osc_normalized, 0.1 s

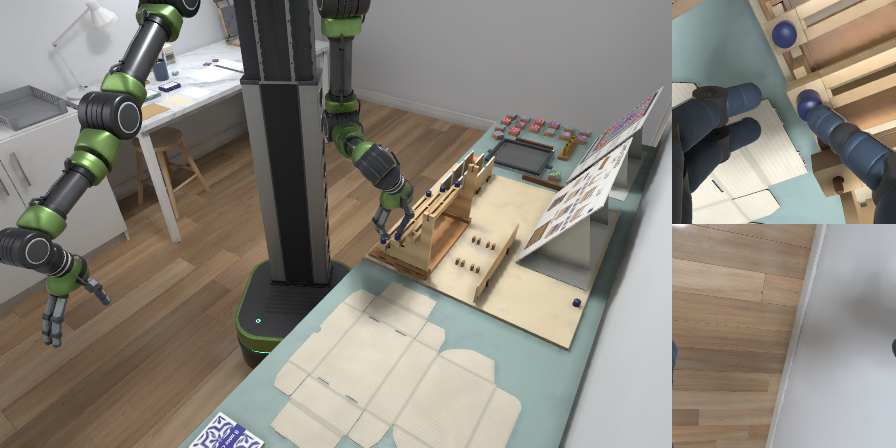R 690 -327 137, 19 -3 -98, 96 -22 19, 126, tips 0 -75 146, 12 74 147, -12 74 147. L 325 371 142, 1 -3 -100, -50 86 -4, 27, tips 0 23 147, 12 -21 146, -12 -21 146. Base. Camera 1291 339 914, -78 -10 -61, -11 99 -3

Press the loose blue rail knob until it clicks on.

[0.003, 0.003, -0.001, 0.000, 0.000, 0.000, -1.00, 0.000, 0.000, 0.000, 0.000, 0.000, 0.000, 0.000, 0.000, 0.000, 0.035, -0.013, 0.122, 0.046, -0.051, -0.057, 0.51, 0.000, 0.000, 0.000, 0.000, 0.000, 0.000, 0.000, 0.000, 0.000, 0.000, 0.000, 0.000]
